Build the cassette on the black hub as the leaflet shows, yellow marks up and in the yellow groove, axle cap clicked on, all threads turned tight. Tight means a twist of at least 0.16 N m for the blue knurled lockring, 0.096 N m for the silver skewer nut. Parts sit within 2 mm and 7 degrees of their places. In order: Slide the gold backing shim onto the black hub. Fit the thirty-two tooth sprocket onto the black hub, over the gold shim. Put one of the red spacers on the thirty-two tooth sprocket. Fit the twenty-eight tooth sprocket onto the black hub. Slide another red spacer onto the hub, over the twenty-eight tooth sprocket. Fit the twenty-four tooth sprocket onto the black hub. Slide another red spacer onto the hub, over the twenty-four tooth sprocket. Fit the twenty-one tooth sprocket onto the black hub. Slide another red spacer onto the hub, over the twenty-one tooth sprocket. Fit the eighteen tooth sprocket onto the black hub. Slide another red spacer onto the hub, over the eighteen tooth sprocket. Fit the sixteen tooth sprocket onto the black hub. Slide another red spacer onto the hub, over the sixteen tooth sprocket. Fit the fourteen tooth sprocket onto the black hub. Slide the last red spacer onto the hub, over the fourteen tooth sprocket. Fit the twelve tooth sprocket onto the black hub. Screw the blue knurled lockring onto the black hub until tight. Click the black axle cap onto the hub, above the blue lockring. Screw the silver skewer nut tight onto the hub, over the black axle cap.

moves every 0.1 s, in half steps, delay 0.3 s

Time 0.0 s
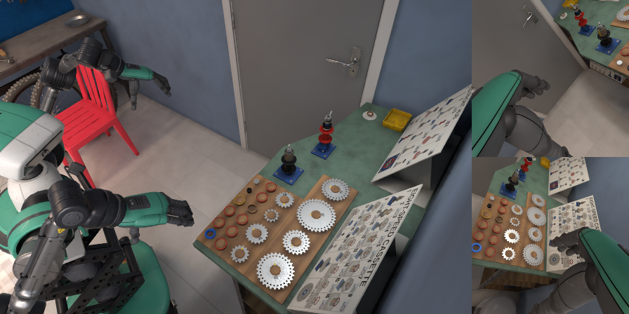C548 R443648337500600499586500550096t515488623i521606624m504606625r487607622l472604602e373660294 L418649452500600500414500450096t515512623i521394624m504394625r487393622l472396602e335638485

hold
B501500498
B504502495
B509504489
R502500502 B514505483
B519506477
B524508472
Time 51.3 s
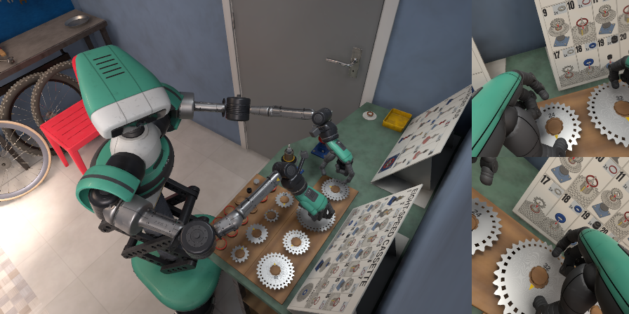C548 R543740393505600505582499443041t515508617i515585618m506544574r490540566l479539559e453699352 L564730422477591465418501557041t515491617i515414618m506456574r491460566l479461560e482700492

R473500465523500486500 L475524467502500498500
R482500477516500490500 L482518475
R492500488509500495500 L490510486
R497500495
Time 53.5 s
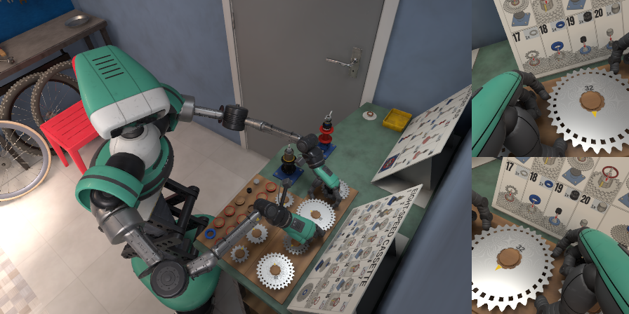C548 R536746382523592532583499444041t514509617i515585618m506544574r490540566l479539559e435708331 L553747409481592466416503554041t515491617i515414618m506456574r491460566l479461560e478712494

R503504505500506500500
R503504505
Rt501499500
L500504498
hold
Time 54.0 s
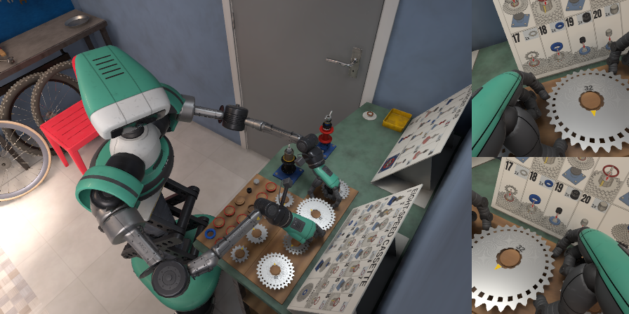C548 R536746382523592532582499443040t516509617i515585618m506544574r490540566l479539559e435709332 L553746409481592466416504555041t515491617i515414618m506456574r491460566l479461560e478712494

Rt500499501 L500504500
L502502502502502502500
R502502502498498498500 L503502505503502505500
R500504500
R498504498t500499501 Lt499502500
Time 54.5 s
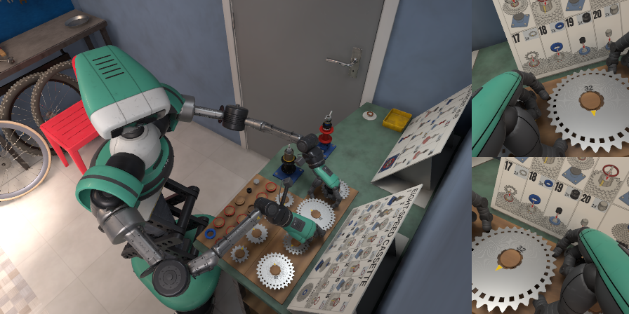C548 R537746382523592532582499442041t516509616i515585618m506544574r490540566l479539559e435709332 L553746409481592466417504555041t515491617i515414618m506456574r491460566l479461560e478712494

R496504497t499499501 L502500502
R495504495 L504500503
R495504493t497499500 L503500505
R493504491t496498500 L505500507t498500499
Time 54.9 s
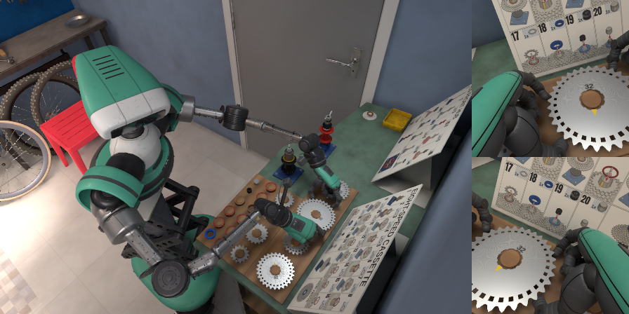C548 R537746382524592531582498443041t517508617i515585618m506544574r490540566l479539559e435709332 L554747410479592467417501556041t516492617i515414618m506456574r491460566l479461560e479711493

Rt495498500
Rt494498500
Lt498500500
Rt494498499 Lt499500500
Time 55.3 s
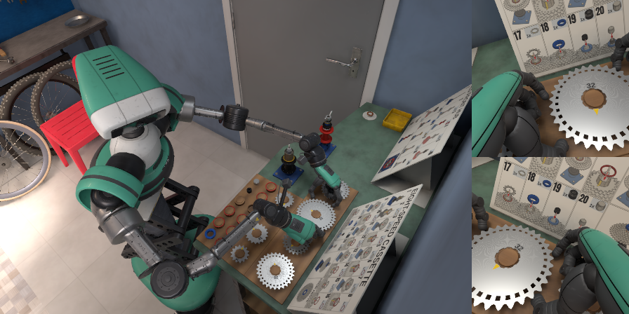C548 R536746382524592532582498443040t518509617i515585618m506544574r490540566l479539559e434709331 L554747410479592467417501556042t516493617i515414618m506456574r491460566l479461560e479711493

Rt494498499
R500504498498498500500t494499499 L501502496498502498500
R504504501498496500500t494499500 L503502492497506495500t499499500
R506506503498496500500 L500502488
R506506503 L498504488
L497504491t500499501
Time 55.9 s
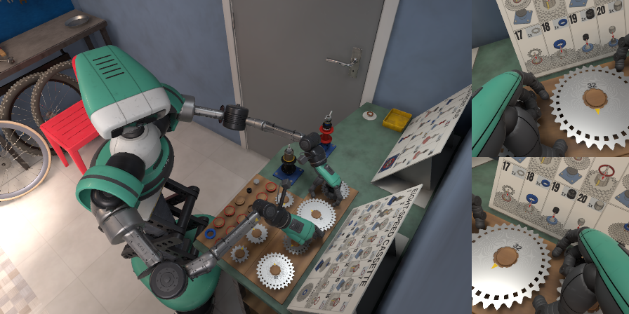C548 R536746381524592532582498443041t515508617i515585618m506544574r490540566l479539559e434709331 L555747411479592467417502556042t514493617i515414618m506456574r491460566l479461560e479711493

R502508500t498500500 Lt501499501
Rt499500501
Rt500500501 Lt502499500
R502508498t501500501 L499506496t503500500
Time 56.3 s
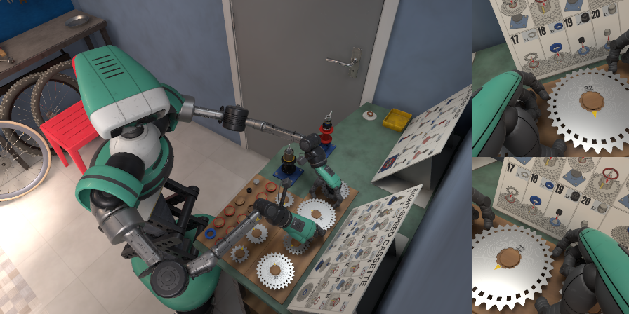C548 R536746382524592532583498445042t512507616i515585618m506544574r490540566l479539559e435709331 L554746409480592467419503558041t513492617i515414618m506456574r491460566l479461560e479711492

R506508503500510502500e509496508 L499506494500496500500
R507506505502518502500t501501500 L497504493500492502500
R507506507502514502500t502501500
Rt503501500
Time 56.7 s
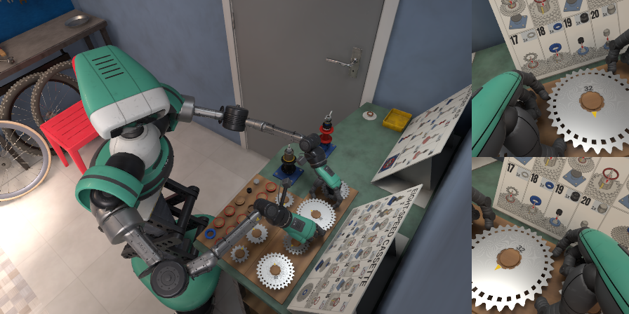C548 R536746382523592532583498445042t512508617i515585618m506544574r490540566l479539559e435709331 L554746409480592467419503558040t514491617i515414618m506456574r491460566l479461560e479711492

Rt503501500
Rt503500500
Rt503500500
Lt500501500
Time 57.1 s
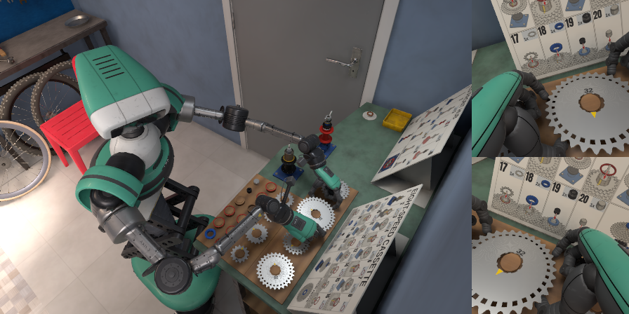C548 R537746383524592531579500438041t513509617i515585618m506544574r490540566l479539559e437708333 L554747408480592466417503555041t516491617i515414618m506456574r491460566l479461560e479712492

hold
Rt501499501
hold
R500502502 L498502502502504500500t499501500
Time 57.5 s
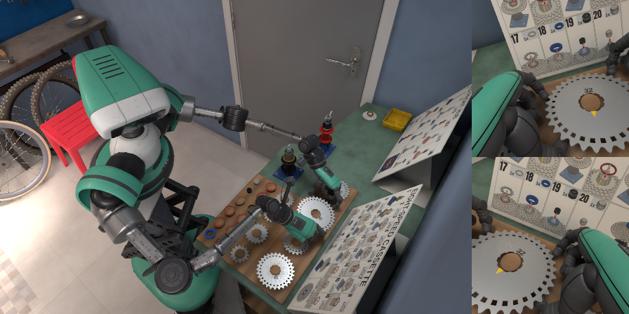C548 R537746383524592531579500438040t516509617i515585618m506544574r490540566l479539559e437708333 L554747408480592466417503555041t516491617i515414618m506456574r491460566l479461560e479712492

R497502504500498500500 L497500504502508500500
R499502506502498498500t500499500 L498500502498506502500t499502500
R501502506 L498500500
R503500507504500499500t499498500 L497498495497500504500t499502500
R503498507506500501500 L495496493499500506500
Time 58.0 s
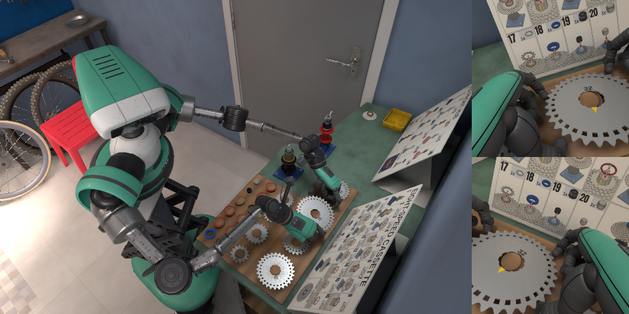C548 R537746383524592531579500439040t516510617i515585618m506544574r490540566l479539559e437708333 L553747408479592467419502558040t516491617i515414618m506456574r491460566l479461560e479711492

R503494505506500503500t500498500 L497494493499500506500
R503492505504500503500t500499500 L497492495501500504500t500499500
Rt499500500 L498494498t500499500
Rt499501500 Le504492503
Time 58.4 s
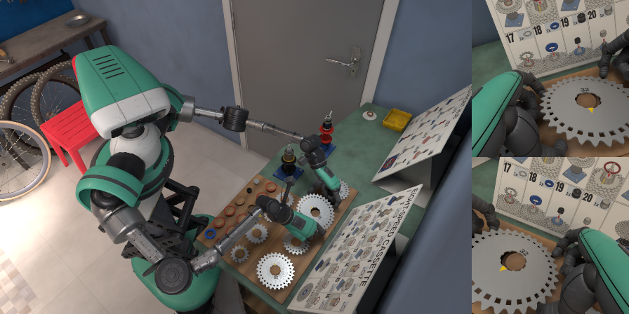C548 R538746384524591535579502439041t515508617i515585618m506544574r490540566l479539559e437709333 L553746408476591466419500558042t515493617i515414618m506456574r491460566l479461560e479711491

R500498498
hold
hold
hold
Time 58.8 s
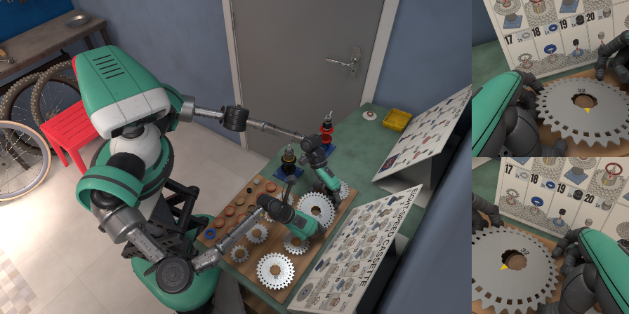C548 R538745385523591536579504439041t515508617i515585618m506544574r490540566l479539559e437708334 L552746407475591467419498558041t515492617i515414618m506456574r491460566l479461560e479710490

R495502495498500500500 L498502500501500496500
R491506490494498499500 L498504502499498494500
R490506488492496499500 L500506502499498492500
R492506488492496499500 L502506502499498492500
hold
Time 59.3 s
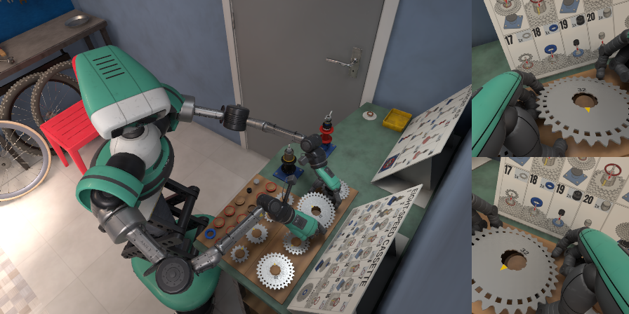C548 R538745384523591535579503439041t515509617i515585618m506544574r490540566l479539559e437708333 L552746407475591467419499558041t515492617i515414618m506456574r491460566l479461560e479710491

R497502495 L500502500500498498500
R498502498500500500500 L502502502
L503502505
R500502500 L503502505
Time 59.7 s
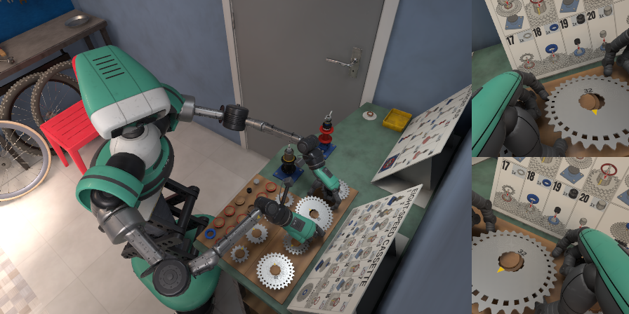C548 R536746382523592531581500441041t516509617i515585618m506544574r490540566l479539559e436708332 L553746407480592466418503557041t515491617i515414618m506456574r491460566l479461560e479711493

L505502507
Rt498499499 L505502507t498500500
Rt497499499 L505502507
L505502507t497500500
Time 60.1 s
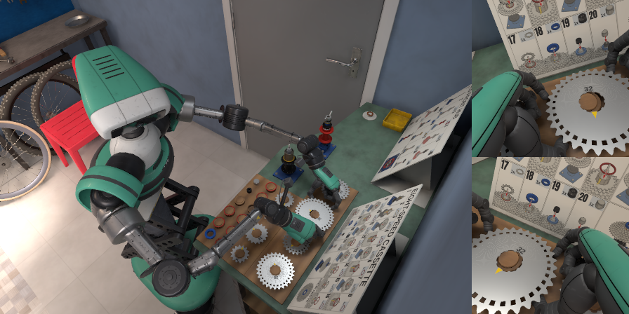C548 R536746382523592531581500441041t516509617i515585618m506544574r490540566l479539559e435708332 L553747408481592466417503556041t516492617i515414618m506456574r491460566l479461560e479711493

L505502507
R497502495 L507502507
R495502493 L507502509t496501500
Rt498500501 L505502507
